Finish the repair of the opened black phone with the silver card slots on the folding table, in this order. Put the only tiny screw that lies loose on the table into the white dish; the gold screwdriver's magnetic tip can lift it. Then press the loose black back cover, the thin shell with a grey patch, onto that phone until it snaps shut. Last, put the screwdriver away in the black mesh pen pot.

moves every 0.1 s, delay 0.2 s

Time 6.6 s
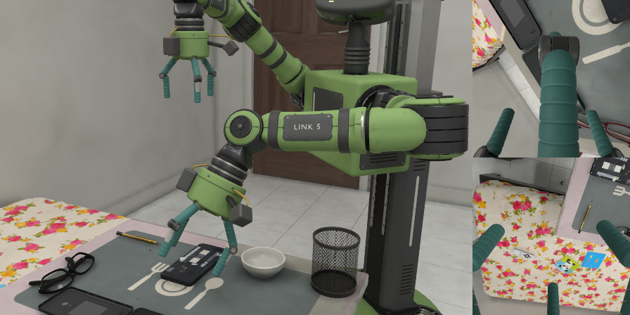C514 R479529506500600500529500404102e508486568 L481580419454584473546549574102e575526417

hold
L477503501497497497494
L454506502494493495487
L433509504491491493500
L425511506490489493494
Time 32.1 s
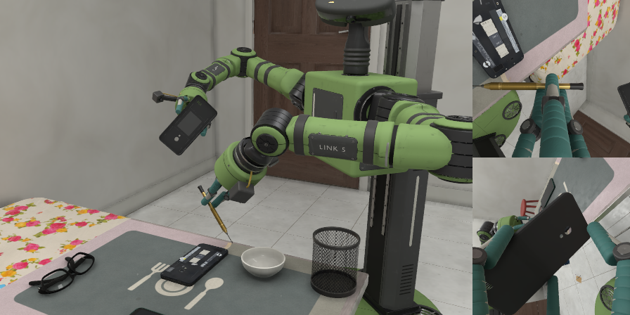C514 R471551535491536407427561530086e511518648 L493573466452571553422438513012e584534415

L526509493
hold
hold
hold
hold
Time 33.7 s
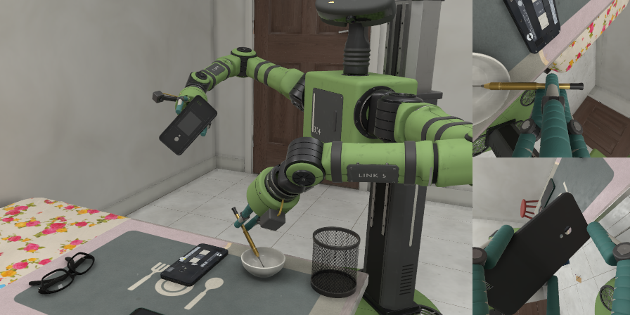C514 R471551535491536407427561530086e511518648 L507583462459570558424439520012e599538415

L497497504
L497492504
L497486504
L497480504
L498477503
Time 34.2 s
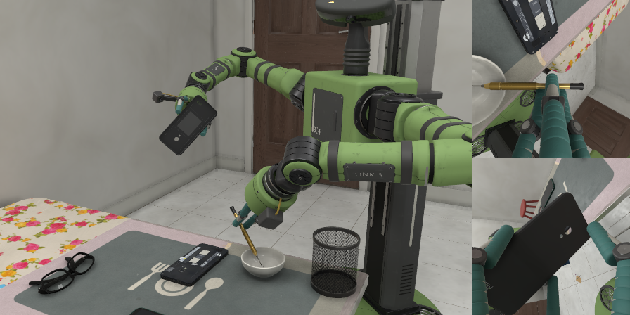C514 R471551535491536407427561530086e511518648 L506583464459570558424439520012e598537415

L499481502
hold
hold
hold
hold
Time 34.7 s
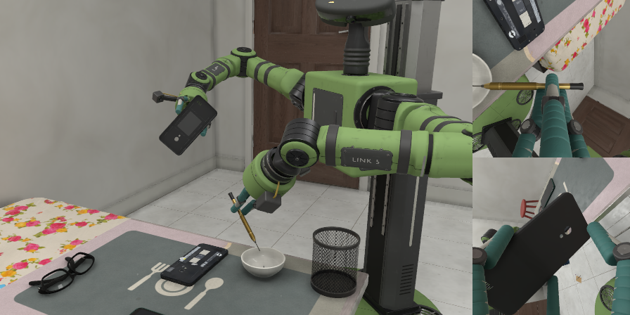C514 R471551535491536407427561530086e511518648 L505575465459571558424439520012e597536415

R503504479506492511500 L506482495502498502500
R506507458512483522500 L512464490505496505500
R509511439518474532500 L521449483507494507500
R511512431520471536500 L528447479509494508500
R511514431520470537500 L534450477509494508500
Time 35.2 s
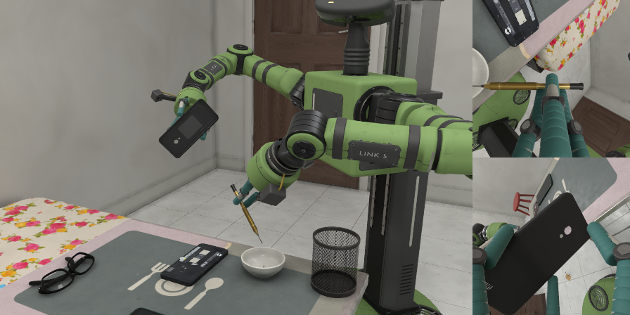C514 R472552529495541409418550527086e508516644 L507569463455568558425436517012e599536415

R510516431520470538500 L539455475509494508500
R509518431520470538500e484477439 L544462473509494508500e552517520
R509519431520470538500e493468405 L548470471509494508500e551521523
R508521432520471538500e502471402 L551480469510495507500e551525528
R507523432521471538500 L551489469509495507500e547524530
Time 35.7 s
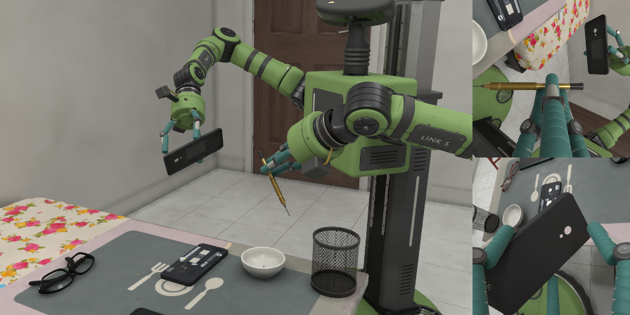C514 R476558502503564423400499495086e495503614 L521551454443556561431427503012e618538420

R507526434521471539500 L544500473508495506500
R506529436521471538500 L533508480507496505500
R505531438520471538500 L520509489
R505535440520471537500 L510507494502499502500
R505544442517475533500e521535423
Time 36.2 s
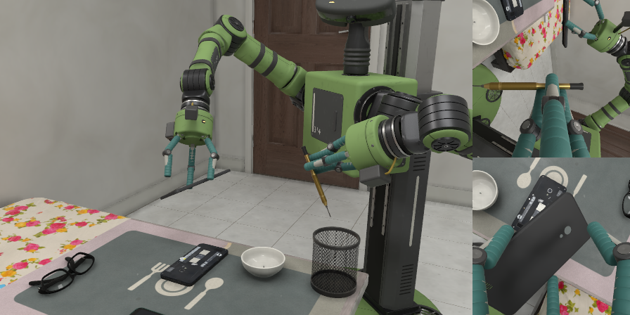C514 R479568477493582443421460453086e498495576 L538549444435544562438422490012e636547431

R505550446513480526500e511552436
R504552457508488517500e502558455
R502547471e496554472 L499500500
R500533485e496536486
Re497519495
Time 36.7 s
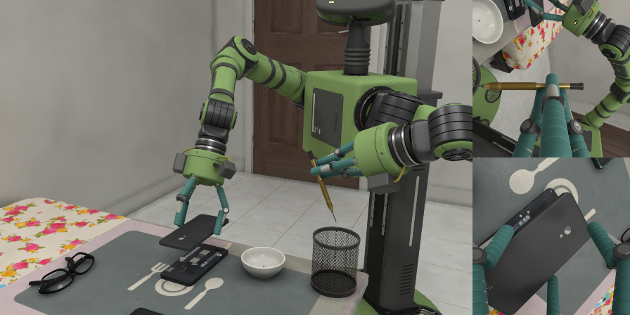C514 R481585456477586455457450425086e505509548 L540550443434542562439421489012e638548433

hold
hold
hold
hold
hold
R499500501
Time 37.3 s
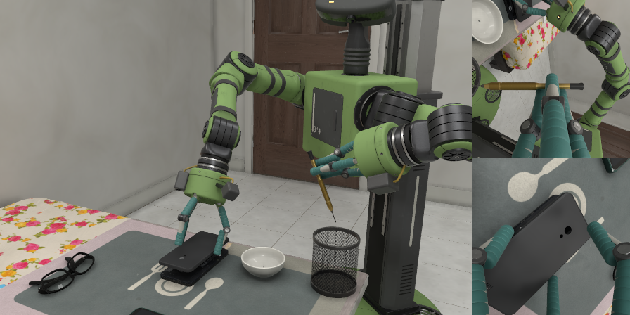C514 R481592453475586455458449425086e504518544 L540550443434542562439421489012e638548433

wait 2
R499500500
hold
R500503500
R501510500e496511500
R501514499e495516500
R500515499e494518501
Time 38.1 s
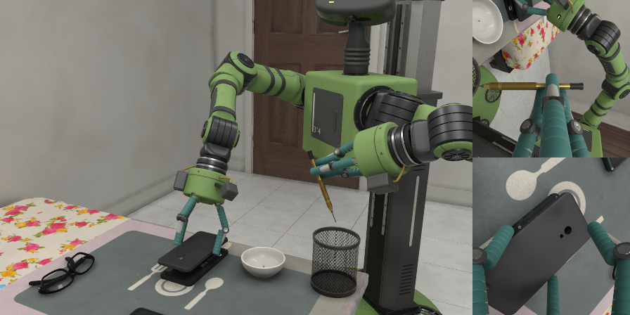C514 R481592453475586455458449425086e504518544 L540550443434542562439421489012e638548433

R499511499e496513501
R500508500e496511502
R500504500500500500510
hold
hold
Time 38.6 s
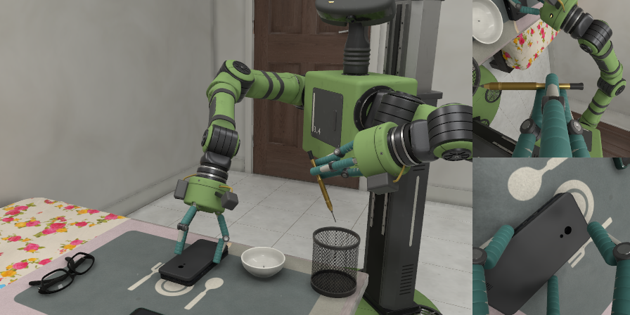C514 R481596453475586455458449425086e502523544 L540550443434542562439421489012e638548433

hold
R500498500
R500492500
R500487500501500500471
R500487501502500499500
R501490502503500498460
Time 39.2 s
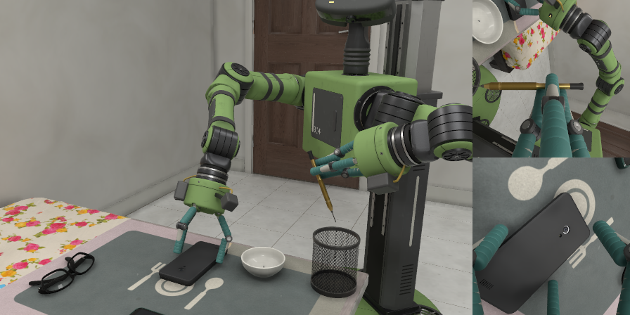C514 R481596453475586455458449425096e501524545 L540550443434542562439421489012e638548433

R501494503504500497460
R503497504504500497460
R503500504504500497469
R503501504504500498500
hold
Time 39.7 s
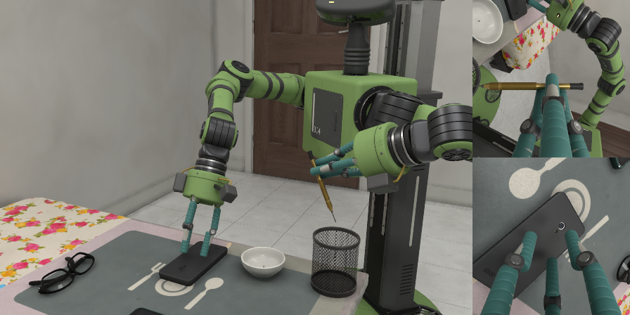C514 R481592454477588459457453423029e502523545 L540550443434542562439421489012e638548433

hold
hold
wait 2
R499506501
R498512501500499500500
R498516500
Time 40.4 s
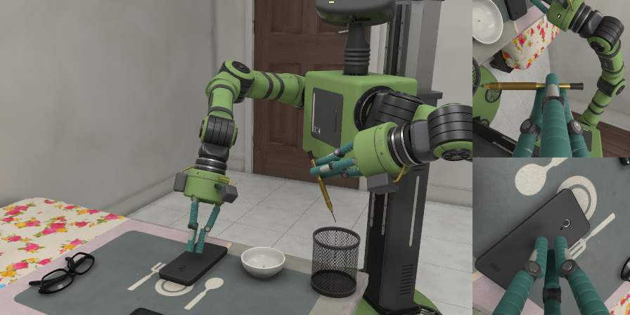C514 R482593455479590462456456421010e502523544 L540550443434542562439421489012e638548433

R497515499
R498513498
R499513498
R499516498
R498519497
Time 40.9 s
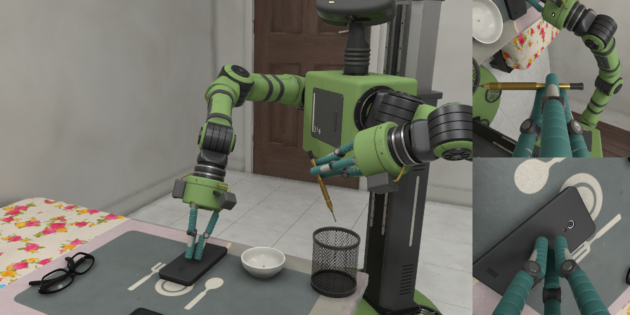C514 R481596455479590461457456421010e502526544 L540550443434542562439421489012e638548433

hold
hold
R499510498
R499502499
R500494500
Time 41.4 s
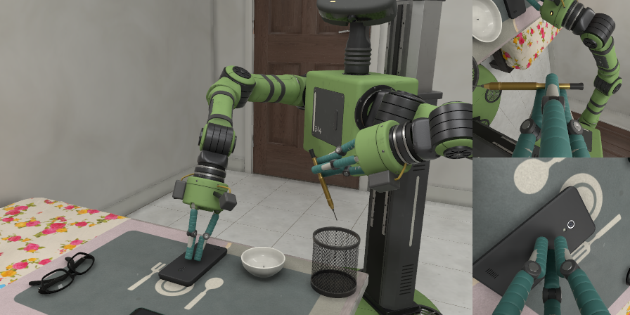C514 R481597455479589461457455421010e502527543 L540549443434542562440421489012e638548433

R500487501
R501485501
hold
hold
hold
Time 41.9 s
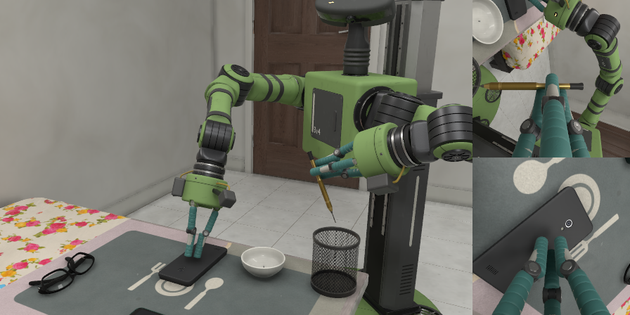C514 R481594455479590462457456421010e502525544 L540550443434542562439421489012e638548433

hold
hold
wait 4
R503480510 L500512498
R506459522500500500522 L500524495
R508443537 L501536493
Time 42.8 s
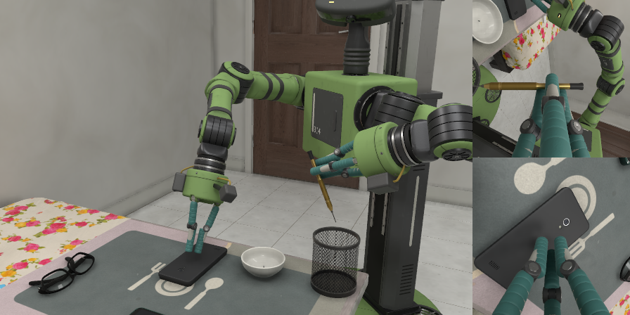C514 R482593455479590461457456421010e502524544 L540550443434542562439421489012e638548433

R510441549500500500540 L502540493
R511447558500500500535e491447558 L501541492e503507505
R512453563500500500540 L501541493
R512458567500500499534 L501537493
R512462568501500499524 L501532494
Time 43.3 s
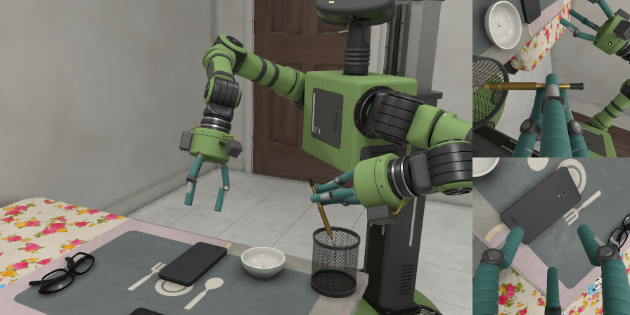C514 R484573470479590461457455421070e498508558 L540563440434542562439421489012e640549435

R510469561 L501525495
R509476550 L501519497500500499514
R506486532 L500512498
hold
hold
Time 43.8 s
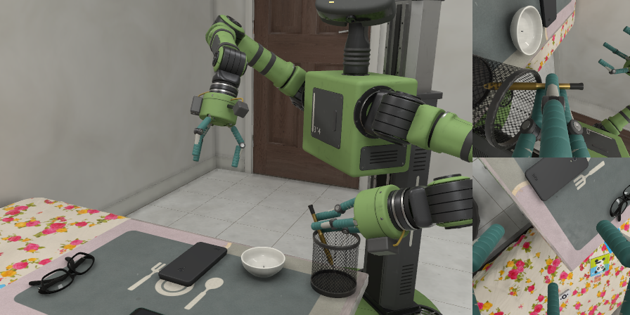C514 R488560494479590461457456421102e497495583 L540574438434542562439421489015e640551435

hold
hold
hold
L507489494
R500500500 L513478488
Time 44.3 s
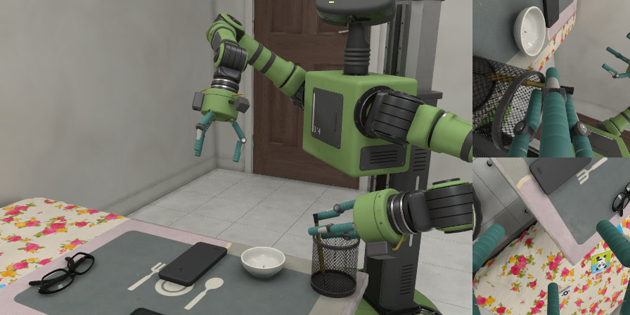C514 R489559496479590461457456421102e497494587 L540575438434542562439422489026e640551435

L518467483
L518462483500500500540e504499503
L517460484500500500540
L515459486500500500540
L512463489500500500540
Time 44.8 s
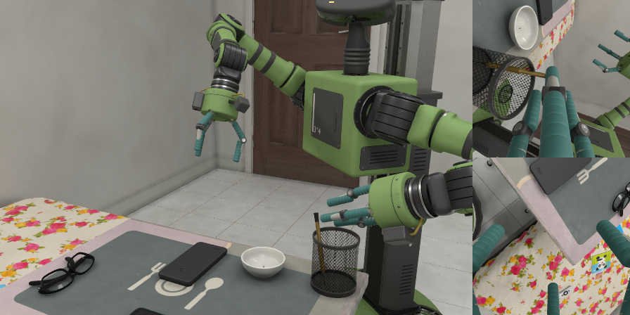C514 R489559496479590462457456421102e497494587 L545566433434543562439422489036e641550436

L509470492500500501536
L505481495
hold
hold
hold
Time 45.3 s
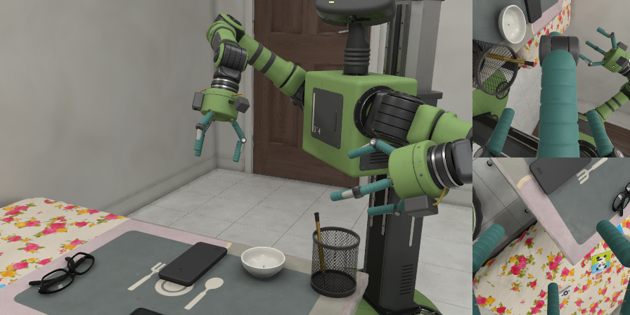C514 R489559496479590462457456421102e497494587 L549554429434542562439421489102e641549435

hold
hold
hold
hold
hold
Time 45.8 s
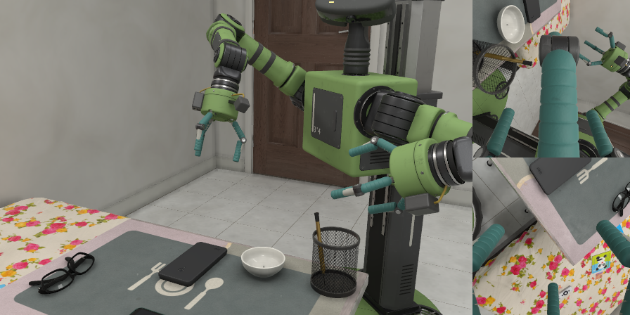C514 R489559496479590462457456421102e497494587 L549553429434542562439421489102e640548435

hold
hold
hold
hold
hold
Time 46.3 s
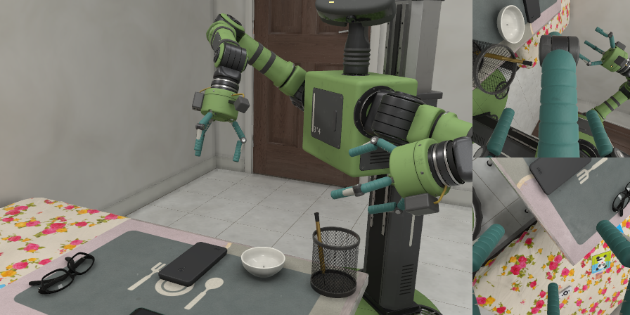C514 R489559496479590462457456421102e497494587 L549553429434542562439421489102e640549435

done
